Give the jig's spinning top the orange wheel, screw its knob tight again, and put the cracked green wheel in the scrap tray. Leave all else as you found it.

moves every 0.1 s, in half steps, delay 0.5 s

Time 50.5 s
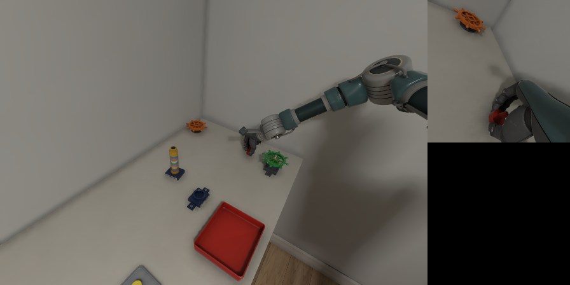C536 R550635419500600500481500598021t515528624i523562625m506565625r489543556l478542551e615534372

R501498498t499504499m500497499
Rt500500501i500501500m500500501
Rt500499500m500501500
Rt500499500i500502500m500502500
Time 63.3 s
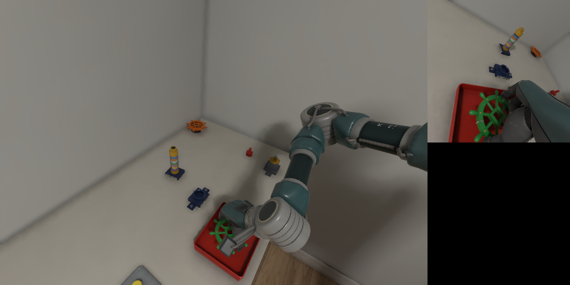C536 R519627319500600500453500589052t515504625i515597626m506545562r490543556l478542551e579563362

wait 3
R504500500
R506504500
R507506503
R509508504t501515500i500486502
R509508504
R507508503
R503508499
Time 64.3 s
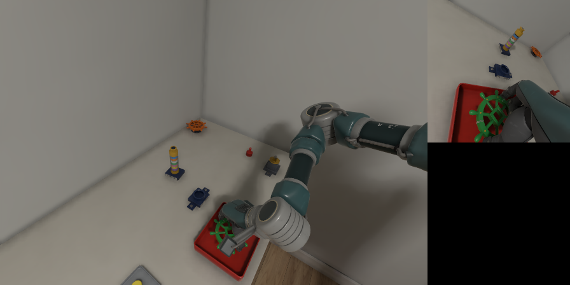C536 R520628319500600500453500589052t515504625i515597626m506545562r490543556l478542551e579563362

R501508498
R501510496
R503510499
R503510499
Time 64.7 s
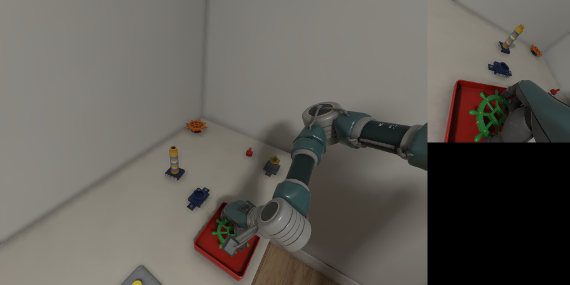C536 R521630320500600500454500589052t515504625i515597626m506545562r490543556l478542551e581563363

R501508498
R501508498
R501508498
R501510498
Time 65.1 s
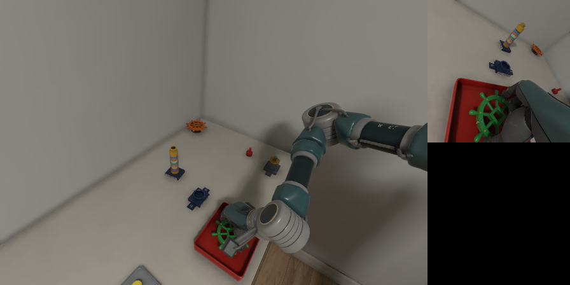C536 R521632320500600500454500589052t515504625i515597626m506545562r490543556l478542551e580564363

R501510498
R503510499
R503508497
R503510497
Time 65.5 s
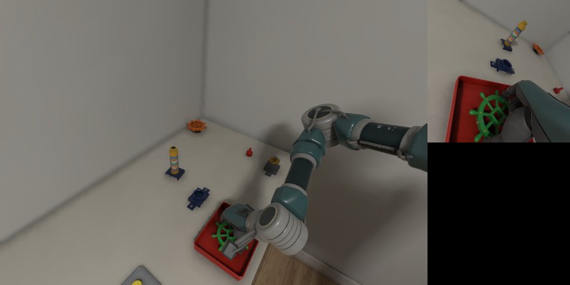C536 R521634320500600500454500589052t515504625i515597626m506545562r490543556l478542551e580564362

R501510498
R501510498
R503498499t501508500i501493501
Rt501500500i501500500
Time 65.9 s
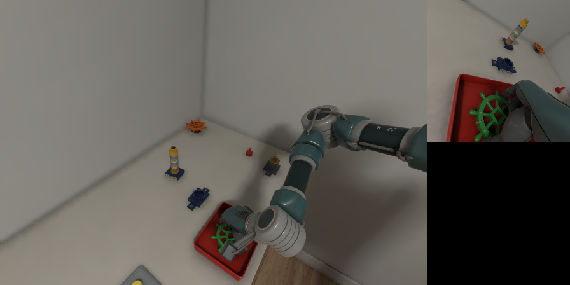C536 R521636320500600500453500589052t515504625i515597626m506545562r490543556l478542551e580565362

Rt500499500i500501500
Rt500499500i500501500
Rt500498501i500501500
Rt500497500i500501499
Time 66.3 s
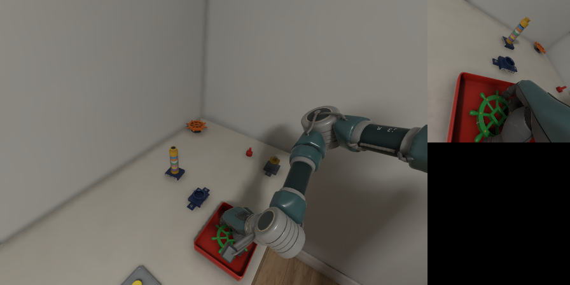C536 R521637320500600499454500589052t515504625i515597626m506545562r490543556l478542551e580565362

Rt500491499i500505498m500499504r500500503l500499503
Rt500491499i500507498m500499506r500499504
Ri500509497m500501507r500498507l501498506
Ri500506498m500500506l501499503
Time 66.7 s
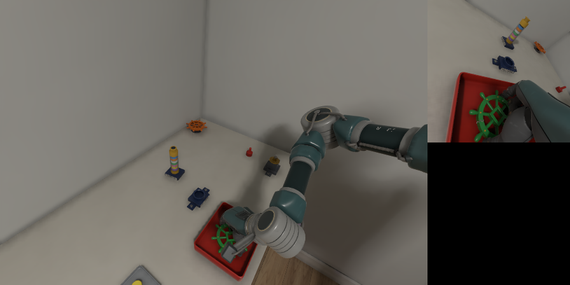C536 R521637320500600500454500589056t515501625i515599626m506545562r490543556l478542551e580566362

Ri500501500m500500505r500500504
Ri500498501m500499504r500500502l500500502
Ri500497501r500500502
hold
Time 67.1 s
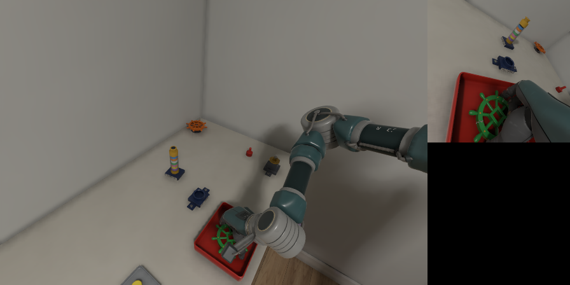C536 R521637320500600500453500589068t515491624i515604624m506544568r490541560l478540554e580566362

Rr500500502l500500502
R501494498
R501480498l501500501
R501462498
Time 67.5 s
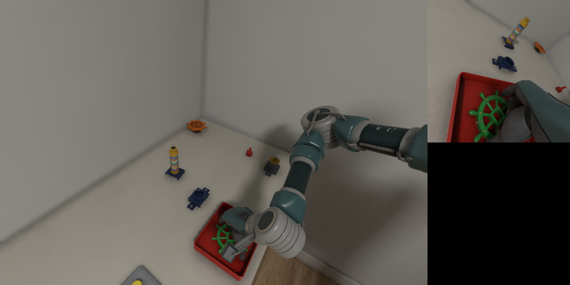C536 R521637320500600500453500589067t515491624i515603624m506544574r490541564l478540557e580566362

R502442501
R500430511t500497499i500504499
R494424532
R488436560500502500500t500497499i500504499
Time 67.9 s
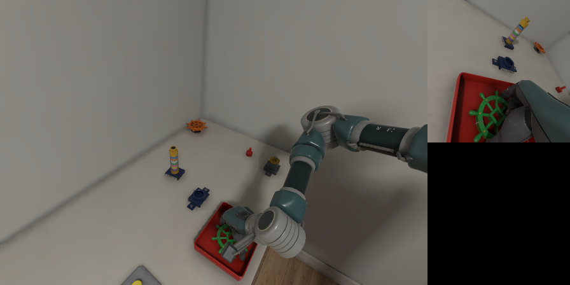C536 R521635320500600500454500589066t515491624i515601625m506543574r490541566l478540559e580565362

R483462585500506500500
R481486602500508500500
R480498606500510500500
R480500606502510501500
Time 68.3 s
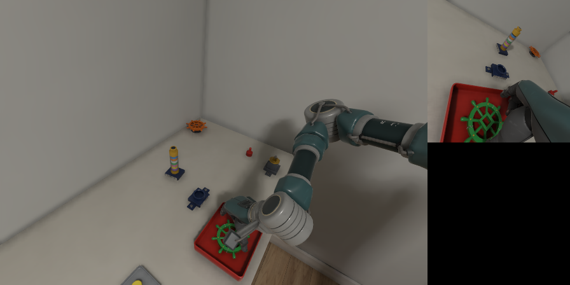C536 R521622323500600500453500589070t515489623i515604624m506543574r490541566l479540559e583559365

R480502606502510501500
R478502605502510501500
R480502606500512500500
R480500606500512500500
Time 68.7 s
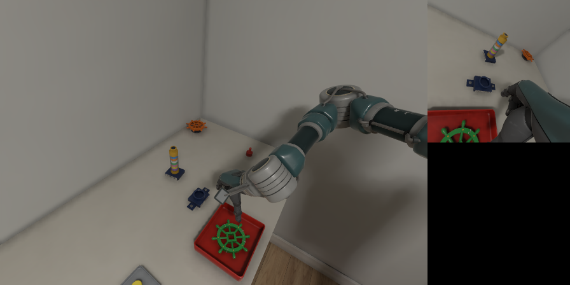C536 R517618343500600499458501591071t515488623i515604624m506543574r490541566l479540559e592550369

R480500606502512501500
R478500605502510501500
R478502605502510501500
R480502606502510501500
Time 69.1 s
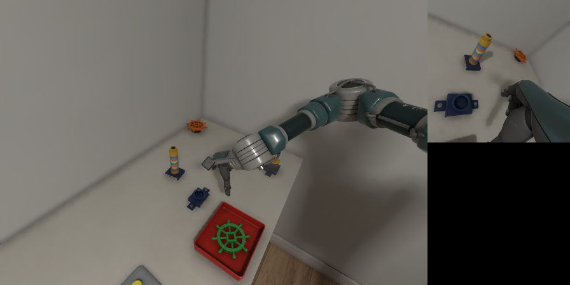C536 R512618365500600500465500594071t515488623i515604624m506543574r490541566l479540559e596547371

R480502604501510503500
R480502599501508503500
R482500589502506501500
R483500579502504501500
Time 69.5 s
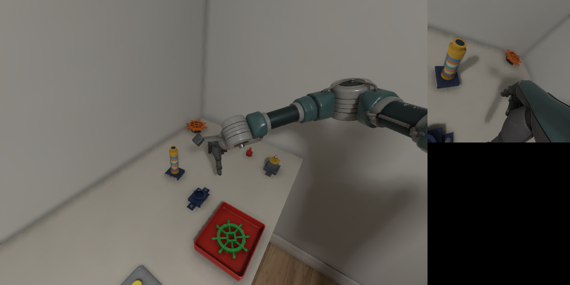C536 R507619388501600500473500596071t515488623i515604624m506543574r490541566l479540559e595547370

R486500567502504501500
R490502554
R493500542
R495498530
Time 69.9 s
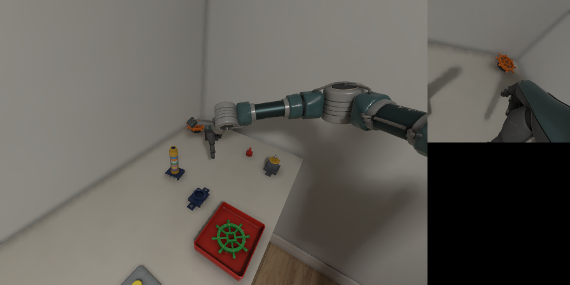C536 R503620409500600500478500598071t515488623i515604624m506543574r490541566l479540559e589550369

hold
R501498503
hold
R503498497
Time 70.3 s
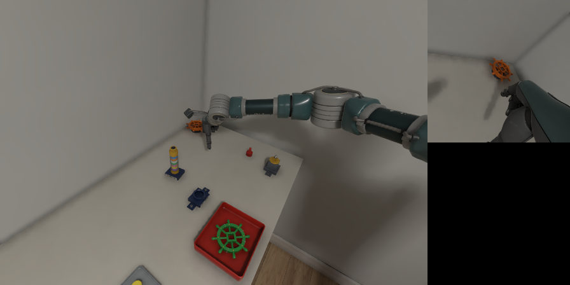C536 R500620422500600500480500598071t515488623i515604624m506543574r490541566l479540559e582553366

hold
hold
hold
hold
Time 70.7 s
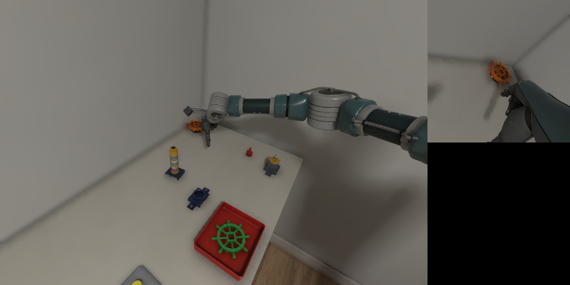C536 R500620424500600500480500598071t515488623i515604624m506543574r490541566l479540559e581553366

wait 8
B501496500
B504489500
B508479500
B511471500
B513464500
B514459500
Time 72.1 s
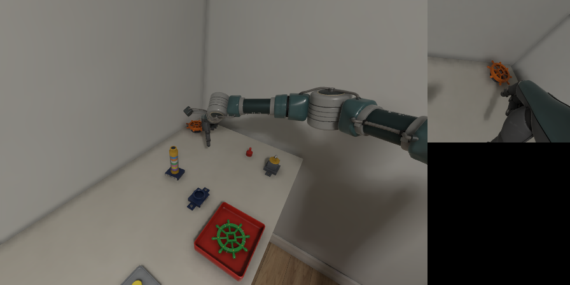C536 R500620423500600501480499598071t515488623i515604624m506543574r490541566l479540559e581553366

B515457501
B516456501
B515458500
B514462500
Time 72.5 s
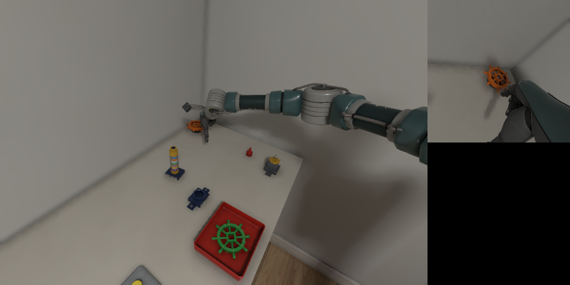C536 R497620435500600500480500598071t515488623i515604624m506543574r490541566l479540559e577553377

B512468500
B509475500
B506483500
hold
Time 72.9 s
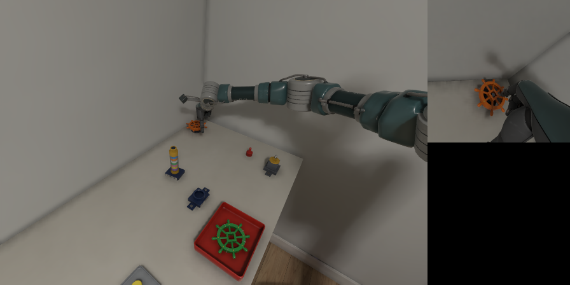C536 R491620453500600500480500598071t515488623i515604624m506543574r490541566l479540559e573553395

hold
hold
hold
hold
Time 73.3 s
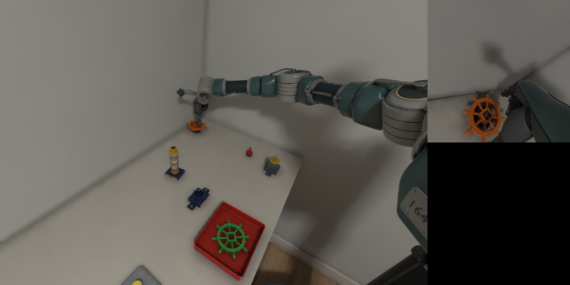C536 R488620464500600500480500598071t515488623i515604624m506543574r490541566l479540559e570553407

hold
hold
hold
hold
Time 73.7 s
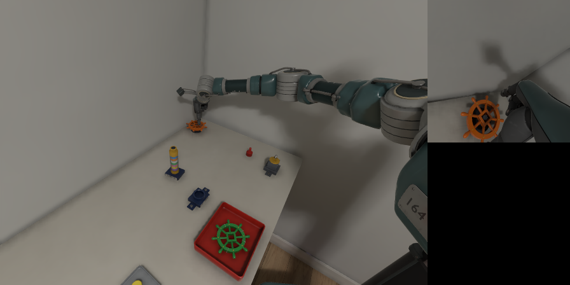C536 R488620464500600501480499598071t515488623i515604624m506543574r490541566l479540559e569553407

hold
hold
hold
hold
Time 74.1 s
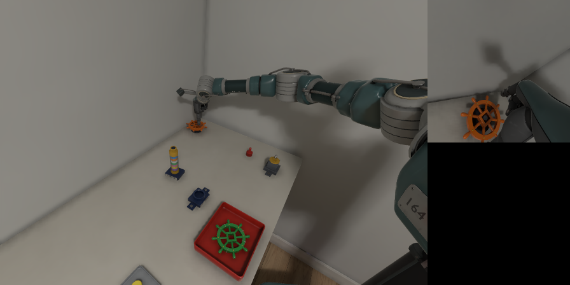C536 R488620464500600500480500598071t515488623i515604624m506543574r490541566l479540559e569553407

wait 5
R501508498500502500500t500502501i500499500
R497518501500504500500
R496532500500506500500
R497536501500508500500
R500538500
R500532500t500502500i500503499
R503524499t500506502i500498501r500500499
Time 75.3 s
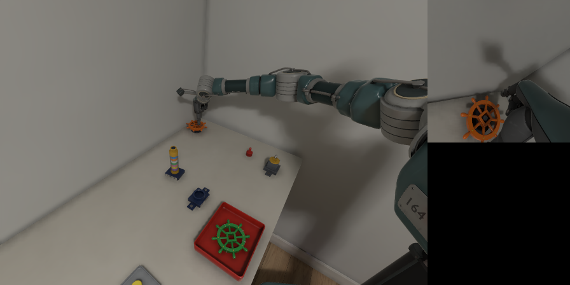C536 R488621464500600500481500598069t515488623i515602625m506543574r490541566l479540559e568554406

R501516496t500502501i500502500r500499500
Ri500503499
R503500497
hold
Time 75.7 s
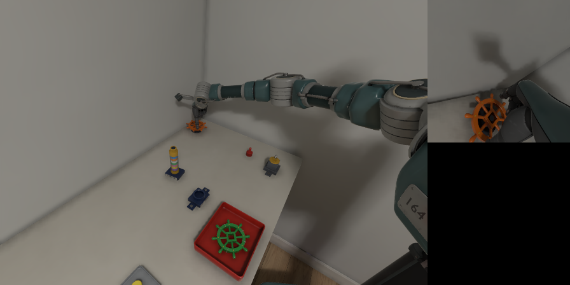C536 R487629465500600500485500599066t515490624i515599626m506543574r490541566l479540559e563558403

Rt500504500i500499500
Rt500505500
hold
Rt500504500i500506498
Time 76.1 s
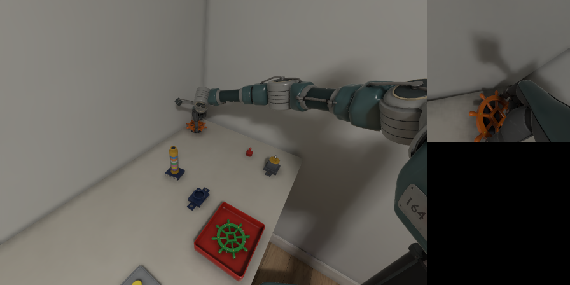C536 R487632465500600500484500599063t515493625i515599626m506543574r490540566l479540559e562559403

Rt500503501i500504499
Rt500508502i500497501m500500498r500501498l500500499
Rt500512502i500489502m500500497r500500497l500500497
Rt500512501i500489502m500500497
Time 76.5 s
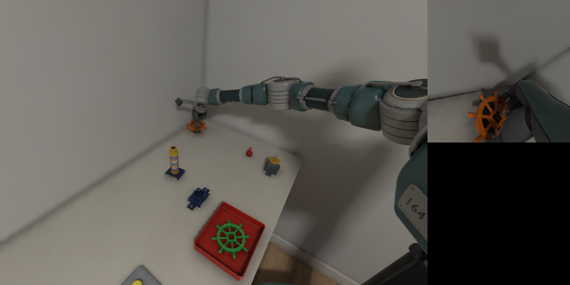C536 R487632465500600500484500599058t515496624i515595627m506543574r490540566l479540559e562559403

Rt500512501m500500497r500500497
Rm500500497r500500497l501501498
Rm500500497l501501498
Rm500500497r500500497l501501498
